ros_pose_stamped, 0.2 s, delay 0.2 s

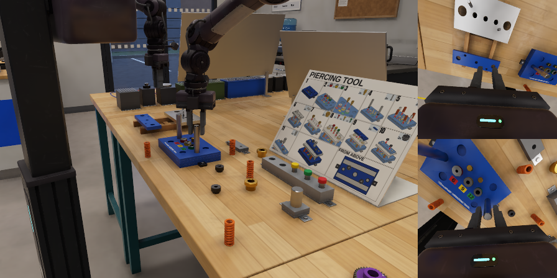R 305 -92 101, 0 0 -100, 68 -74 0, 26. L 368 271 187, 0 -1 -100, 1 -100 1, 21. Base. Camera -219 -888 403, 55 77 -33, 81 -58 -1
right_pose: {position: {x: 0.3054, y: -0.0924, z: 0.1011}, orientation: {x: 0.932, y: 0.363, z: 0.000, w: 0.000}}
right_gripper: {position: 0.0262}
left_pose: {position: {x: 0.3679, y: 0.2709, z: 0.1872}, orientation: {x: 1.000, y: 0.003, z: 0.000, w: 0.005}}
left_gripper: {position: 0.0213}
base: {forward: 0.0000, left: 0.0000, turn_left: 0.000}

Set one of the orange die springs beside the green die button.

right_pose: {position: {x: 0.3054, y: -0.0935, z: 0.1194}, orientation: {x: 0.932, y: 0.362, z: -0.001, w: 0.001}}
left_pose: {position: {x: 0.3524, y: 0.2501, z: 0.1806}, orientation: {x: 1.000, y: 0.003, z: 0.002, w: 0.002}}
left_gripper: {position: 0.0343}
base: {forward: -0.0001, left: 0.0000, turn_left: 0.000}
